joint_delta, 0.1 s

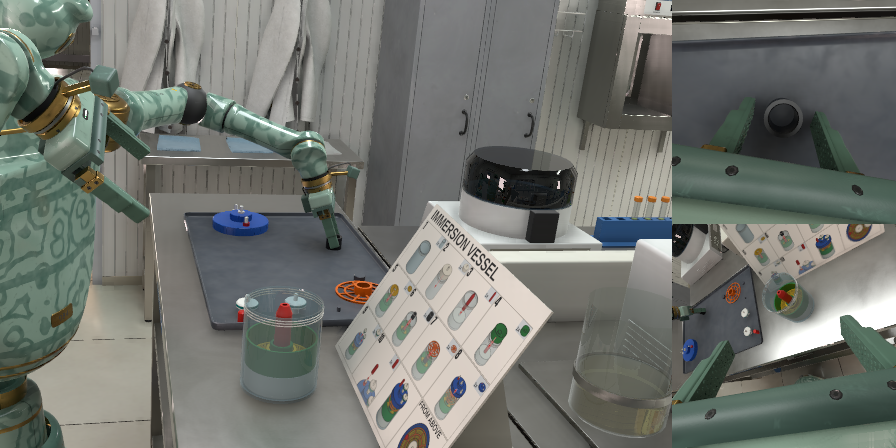R joints 73 52 -10 125 -125 124 3, 419 -226 1241, 48 59 -66, 44 -80 -40, 110. L joints 83 89 -90 89 -114 64 0, 453 607 910, 34 10 -93, 26 -97 -1, 59. Torso joints 309. Base. Camera 900 -1082 1522, -24 92 -31, 96 28 9

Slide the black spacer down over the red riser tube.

L495498497500501490506500
